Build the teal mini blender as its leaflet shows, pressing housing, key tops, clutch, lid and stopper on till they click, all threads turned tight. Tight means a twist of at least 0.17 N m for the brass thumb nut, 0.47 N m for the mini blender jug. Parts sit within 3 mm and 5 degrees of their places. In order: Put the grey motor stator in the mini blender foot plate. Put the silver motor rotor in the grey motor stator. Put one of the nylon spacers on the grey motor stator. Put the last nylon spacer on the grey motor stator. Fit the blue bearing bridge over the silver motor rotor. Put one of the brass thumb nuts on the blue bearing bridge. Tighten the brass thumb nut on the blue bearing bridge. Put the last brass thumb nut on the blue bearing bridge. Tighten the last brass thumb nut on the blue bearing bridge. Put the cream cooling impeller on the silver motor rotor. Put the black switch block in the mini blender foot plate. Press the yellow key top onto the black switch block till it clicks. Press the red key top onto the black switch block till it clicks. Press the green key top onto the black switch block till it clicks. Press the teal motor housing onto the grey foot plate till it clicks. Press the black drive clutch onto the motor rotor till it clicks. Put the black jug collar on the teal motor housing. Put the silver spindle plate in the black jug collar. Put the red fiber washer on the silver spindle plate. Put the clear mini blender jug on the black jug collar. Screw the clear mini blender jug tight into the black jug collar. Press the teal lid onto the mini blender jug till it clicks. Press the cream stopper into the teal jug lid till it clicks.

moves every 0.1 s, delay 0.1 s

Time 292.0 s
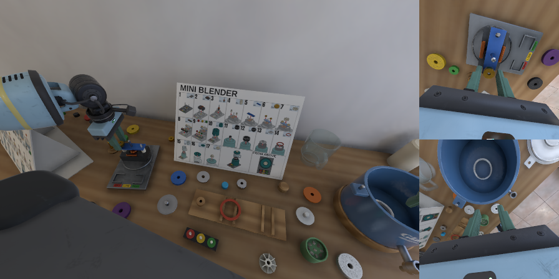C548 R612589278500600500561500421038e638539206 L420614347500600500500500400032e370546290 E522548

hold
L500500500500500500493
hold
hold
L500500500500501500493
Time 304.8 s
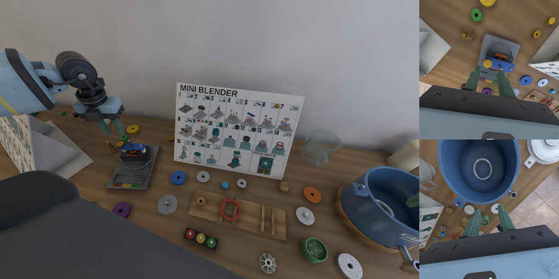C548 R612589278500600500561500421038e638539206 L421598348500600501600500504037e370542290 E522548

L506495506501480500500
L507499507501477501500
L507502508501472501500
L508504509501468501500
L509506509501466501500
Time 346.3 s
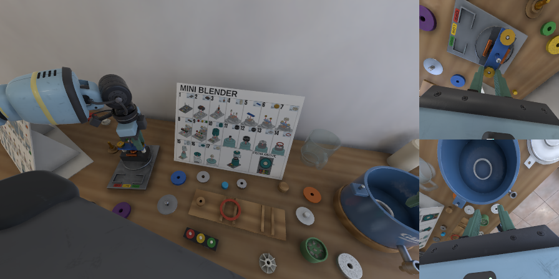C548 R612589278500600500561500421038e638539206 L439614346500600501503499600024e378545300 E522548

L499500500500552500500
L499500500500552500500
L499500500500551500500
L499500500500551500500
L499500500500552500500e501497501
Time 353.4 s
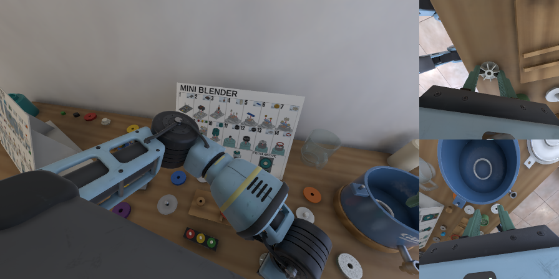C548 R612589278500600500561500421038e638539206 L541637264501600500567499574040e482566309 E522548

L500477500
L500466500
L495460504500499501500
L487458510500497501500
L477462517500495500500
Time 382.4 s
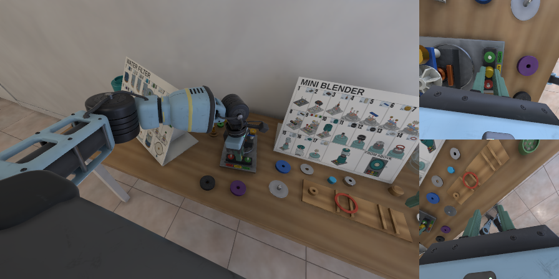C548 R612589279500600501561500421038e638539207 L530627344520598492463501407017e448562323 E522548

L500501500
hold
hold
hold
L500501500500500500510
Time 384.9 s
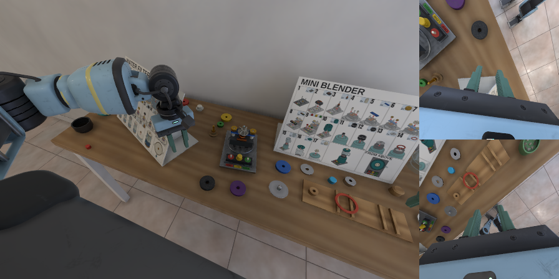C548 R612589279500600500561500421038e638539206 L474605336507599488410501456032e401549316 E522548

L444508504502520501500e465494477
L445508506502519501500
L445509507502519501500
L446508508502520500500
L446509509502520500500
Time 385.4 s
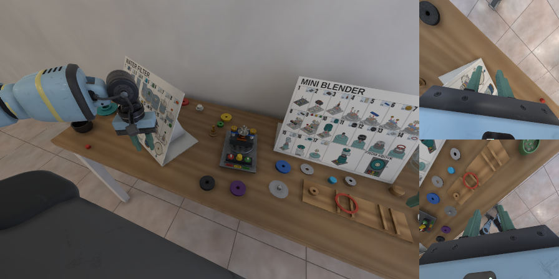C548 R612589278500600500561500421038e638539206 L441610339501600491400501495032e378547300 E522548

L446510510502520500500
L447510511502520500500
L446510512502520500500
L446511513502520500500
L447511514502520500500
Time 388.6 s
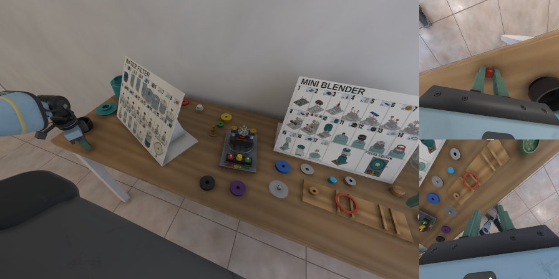C548 R612589278500600500561500421038e638539206 L369637363500600501438500578017e372552292 E522548

L500488500
L500477500
L500465500
L506460495500502500500
L515462487500504500500
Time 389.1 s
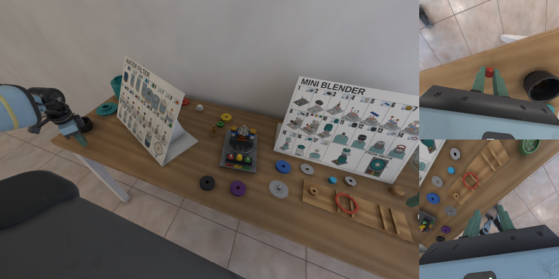C548 R612589278500600500561500421038e638539206 L369626363500600501438499578017e369548288 E522548

L527469480500506500500
L538476477499507500500
L545483477499508500500
L549488479499508499500
L551491481499507499500
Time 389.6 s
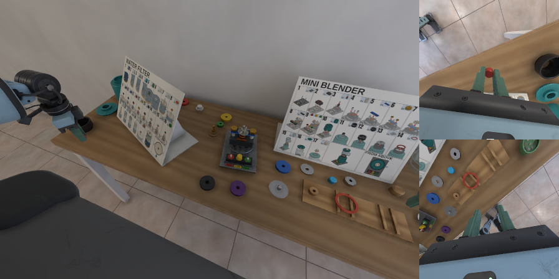C548 R612589278500600500561500421038e638539206 L387612352499600501448499586017e364545280 E522548

L552493483500507499500
L552495484500508500500
L552496486499508500500
L553497487499507500500e511501521
L553498488499507499500
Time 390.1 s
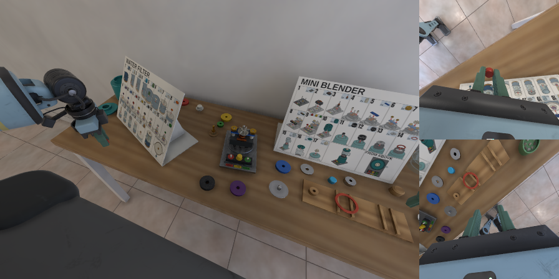C548 R612589278500600500561500421038e638539206 L412609345499600501459499591017e366545284 E522548

L554498490500508499500
L554500490500508500500
L554500492500507500500
L553501493500507500500e531503532
L554502494500508500500e532501531
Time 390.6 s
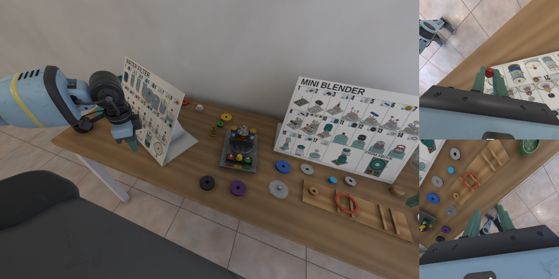C548 R612589278500600500561500421038e638539206 L444608339500600501473499596017e380548302 E522548

L554502495500508499500
L554502496500507499500
L554503497500507500500
L554504499500508500500
L554505500500508500500
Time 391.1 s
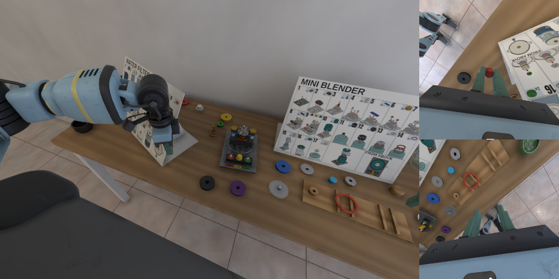C548 R612589278500600500561500421038e638539206 L473610337500600500487500599017e402550317 E522548

L553505502500507500500e549503518
L553506503500507500500e550502515
L554507505501508499500e550504511
L553509507501508499500e550507507
L551509510501507499500e551505504
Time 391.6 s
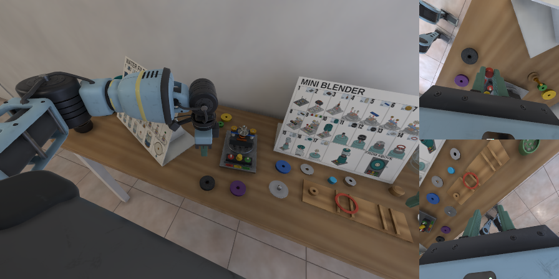C548 R612589279500600500561500421038e638539206 L502613339500600500502500600017e430553324 E522548

L546513512500507500500
L536514513500506500500
L521514510
L508511506501501499500
L502505503
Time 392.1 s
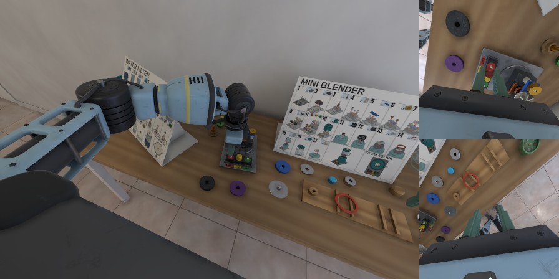C548 R612589278500600500561500421038e638539206 L521620344499600500511500599017e447556324 E522548

L500501501
hold
hold
L501505501
L501510502
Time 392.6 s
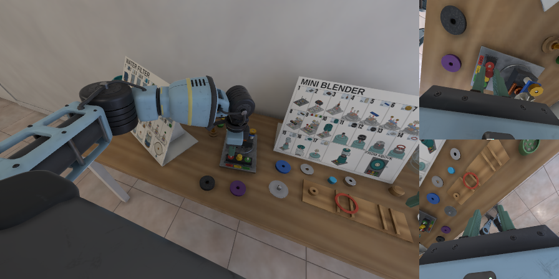C548 R612589279500600500561500421038e638539206 L521621345500600501511499599017e448557324 E522548

L501512501
L501511500
L501510500
L500509500
L500509500
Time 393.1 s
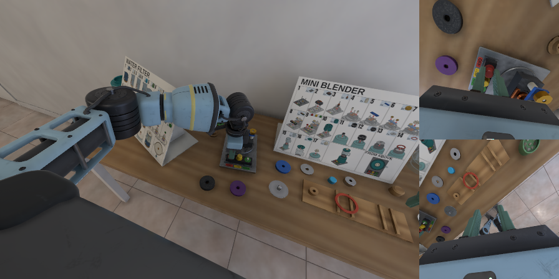C548 R612589279500600501561500421038e638539206 L522626346500600501511499599017e449559323 E522548

L500513500
L500517500499501501500
L500514500
L500514500500500500500
hold
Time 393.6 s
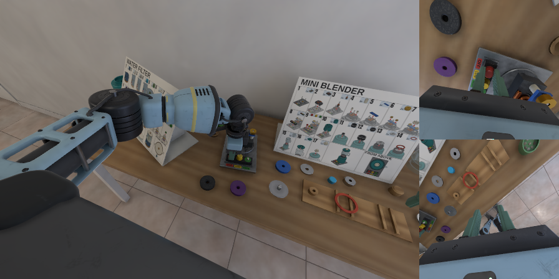C548 R612589279500600501561500421038e638539207 L522628346500600501512499599017e450560324 E522548

hold
L500507500
L500502500
L500500500
hold
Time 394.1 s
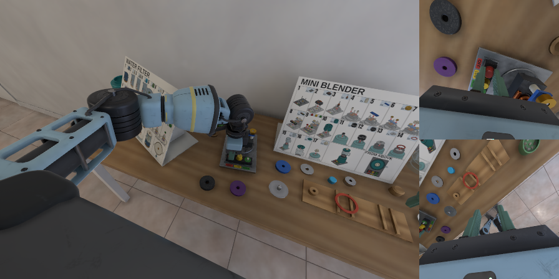C548 R612589278500600500561500421038e638539206 L521628345500600500512500599017e449560323 E522548

hold
L500500500500500500510
L500500500500500500508
hold
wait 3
R505499496500504500496 L500492500
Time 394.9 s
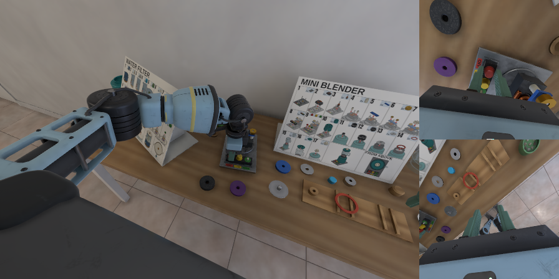C548 R612589278500600500561500421038e638539206 L521628345500600500512500599025e449560323 E522548

R512498491500509500500 L499482500
R522495482500516500497 L493468499500503500500
R531493476500523500500 L485458497500507500500
R537491472500527500500 L473457496500509500500
R538492470500528500500 L463463494499510500500
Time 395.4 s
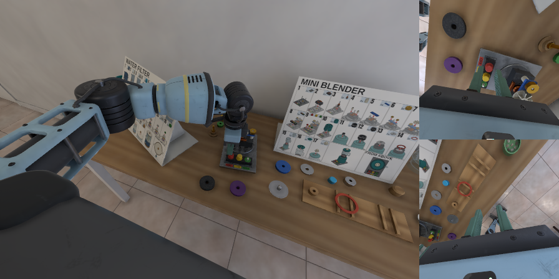C548 R623587270500600501537501407032e639540193 L517613345500600501518499598025e441552325 E522548

R538492469500529500500 L456468494499510501500
R539491469500529500500 L453471493499510501500
R539491470499529500500 L451474492499510500500
R539492470499529500500 L450476492500510500500
R538492470500529500500 L449478492500511500500e452487486
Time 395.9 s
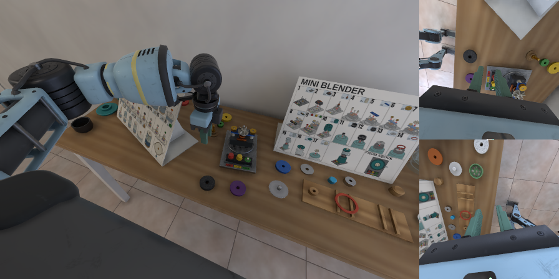C548 R643582254500600500484500401032e637541177 L493597341500600501536499593025e415544322 E522548

R538492470500528500500 L449479493499511500500
R537492471500527500500 L448480492499510501500
R534492474500525500500 L448481492499510501500
R526495480499519500500 L448482493499510500500
R516497488499512500500 L448482493499510500500
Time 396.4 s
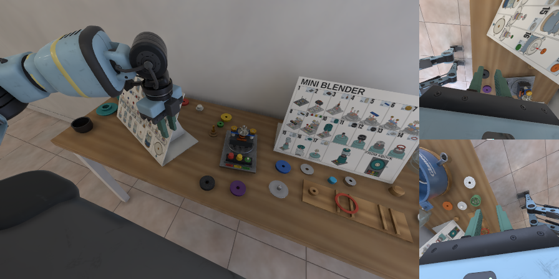C548 R663578239500600501439501421032e635542169 L465585336500600500554500584025e391540310 E522548

R508498494500506500500 L447483492500510500500
L448484492500510500500
R500500500 L449485492500510501500
L452486493499510501500
L463489495499507500500
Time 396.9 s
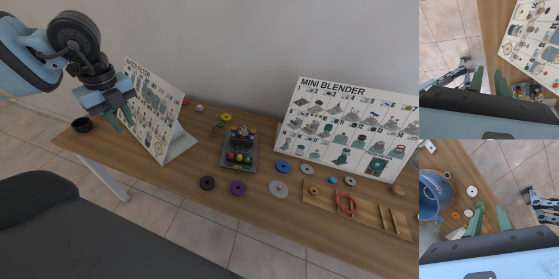C548 R666577236500600501433500426032e635542169 L437577332500600501568499573025e372540292 E522548

L476493497500505500500
L488497499
hold
hold
hold
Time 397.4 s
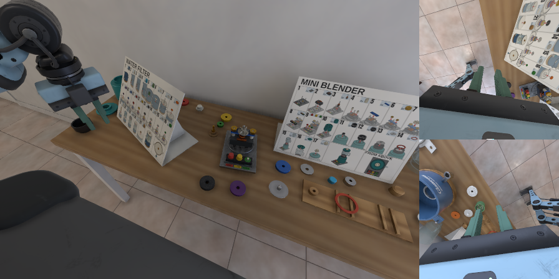C548 R666577236500600500433500426032e634542169 L428574331500600500573499568025e368540287 E522548

hold
hold
R501500500
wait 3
B501500501
B503503505
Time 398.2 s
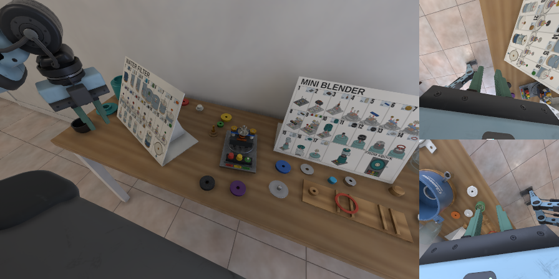C548 R666577236500600500433500426032e635542169 L428574331500600500573500569025e368540287 E522548

B506507511
B508511517
B511514522
B514517527
B517520532
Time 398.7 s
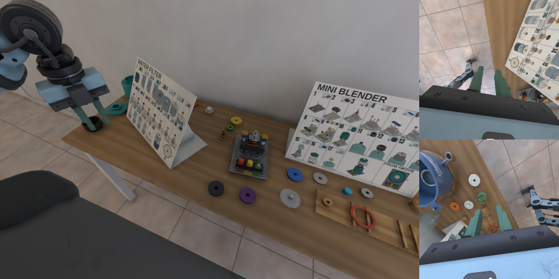C548 R666577236500600500433500426032e635542169 L428574331500600500573500569025e368540288 E522548

B519524537
B521527542
B523530546
B524532550
B526534553
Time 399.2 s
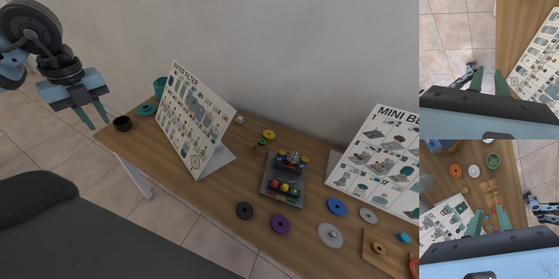C548 R666577236500600500433500426032e634542169 L428574331500600500573500569025e368540287 E522548

B527536556
B529538559
B530540561
B530541562
B530541563
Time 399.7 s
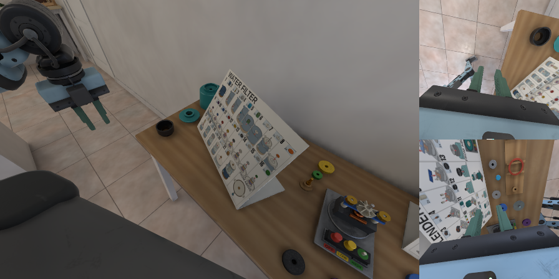C548 R666577236500600500433500426032e634541169 L428574330500600500573500569025e368540287 E522548

B531541564
B531541564
B531541563
B530540562
B529539560
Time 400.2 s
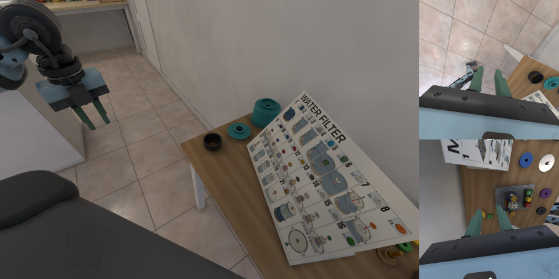C549 R666577236500600500433500426032e634541169 L428574330500600500573500569025e368540287 E522548

B529538558
L500500499 B528536556
B526534553
B524532549
B522530545
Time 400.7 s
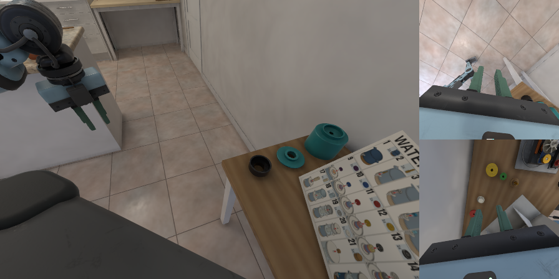C549 R666577236500600500433500426032e635541169 L428574330500600500573500569025e368540287 E522548

B521527542
B519523537
B516520532
B513517527
B511513521
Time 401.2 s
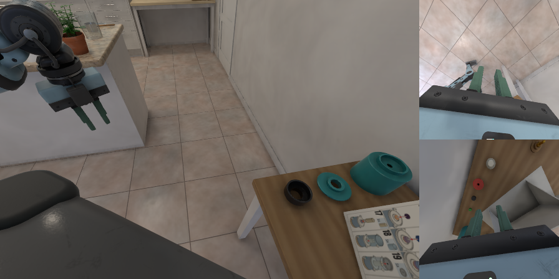C549 R666577236500600500433500426032e635541169 L428574330500600500573500569025e368540287 E522548

B508510516
B505507510
B502503505
hold
hold
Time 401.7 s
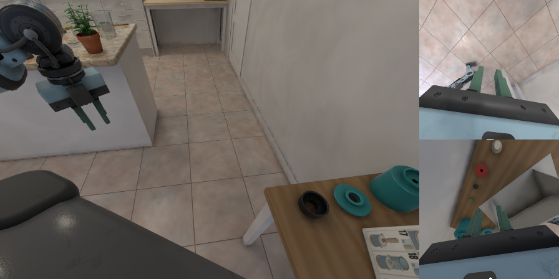C548 R666577236500600500433500426032e635542169 L428574330500600500573500569025e368540287 E522548

hold
hold
hold
hold
hold
R502508503501504501500
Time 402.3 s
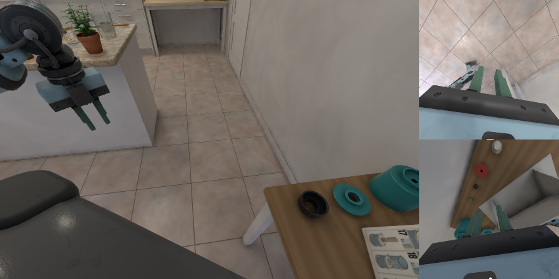C548 R666577236500600500433500426032e635542169 L428574330500600500573500569025e368540287 E522548

R503517508503509503500
R506531514506517505500
R509542519508523506500
R510548522509526506500
R511549524511527506500
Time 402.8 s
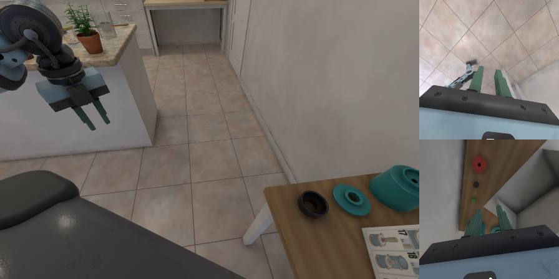C548 R669592243494599510415500447032e635543171 L428574330500600500573500569025e368540287 E522548

R512550524512528505500
R513550524512528503500
R513549523512527501500
R513545522511526501500
R510535517509520500500
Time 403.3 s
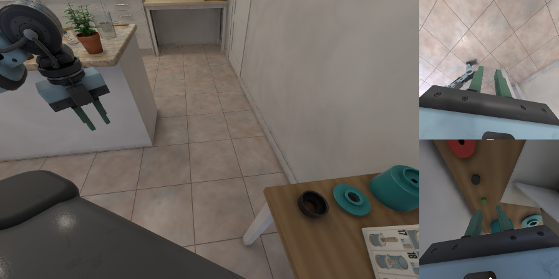C548 R675618255499594533400501494032e636547175 L428574330500600500573500569025e368540287 E522548

R507523511506513499500
R503511505503506499500
hold
hold
hold
